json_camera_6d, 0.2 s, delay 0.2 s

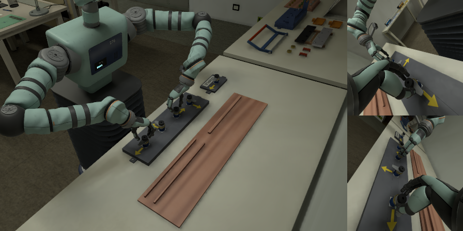R -116 81 1055, 3 76 65, 91 -28 30, 31, tips 13 18 104, 20 61 106, 6 61 105. L 12 -36 1181, 6 76 65, 76 -46 46, 30, tips 13 -18 104, 21 -60 105, 5 -61 105. Base. Camera 795, -5 -76 -65
{"right": {"position": [-0.116, 0.081, 1.055], "rotation": [-0.409, -0.581, 0.704, 0.912, -0.284, 0.295], "gripper": 0.031, "thumb": [0.013, 0.018, 0.104], "index": [0.020, 0.061, 0.106], "middle": [0.006, 0.061, 0.105]}, "left": {"position": [0.012, -0.036, 1.181], "rotation": [-0.648, -0.469, 0.600, 0.760, -0.456, 0.463], "gripper": 0.030, "thumb": [0.013, -0.018, 0.104], "index": [0.021, -0.060, 0.105], "middle": [0.005, -0.061, 0.105]}, "base": [0.000, 0.000, 0.000]}

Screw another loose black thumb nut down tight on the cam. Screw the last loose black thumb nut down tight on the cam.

{"right": {"position": [-0.114, 0.081, 1.052], "rotation": [-0.921, -0.222, 0.320, 0.387, -0.609, 0.692], "gripper": 0.031, "thumb": [0.012, 0.019, 0.104], "index": [0.020, 0.061, 0.106], "middle": [0.006, 0.061, 0.105]}, "left": {"position": [0.010, -0.035, 1.182], "rotation": [-0.992, -0.039, 0.120, 0.116, -0.656, 0.746], "gripper": 0.030, "thumb": [0.013, -0.018, 0.104], "index": [0.021, -0.060, 0.105], "middle": [0.005, -0.060, 0.105]}, "base": [0.000, 0.000, 0.000]}
